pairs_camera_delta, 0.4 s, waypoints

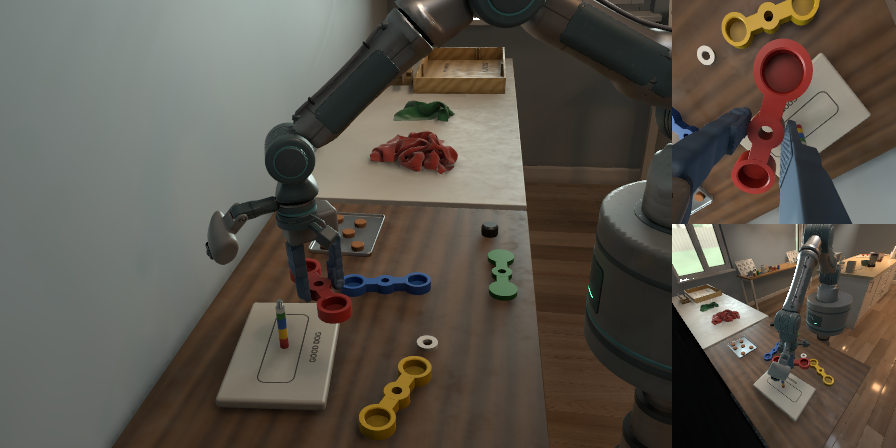R -47 112 1063, 9 88 47, -91 26 -31, 41. Base. Camera 725, -6 -89 -45

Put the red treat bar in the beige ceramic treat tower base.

position x=-68 y=-5 z=+20 rotation rx=+2.6 ry=+24.5 rz=+13.0 grip=-10 | base forward=+0 left=+0 turn_left=+0.0
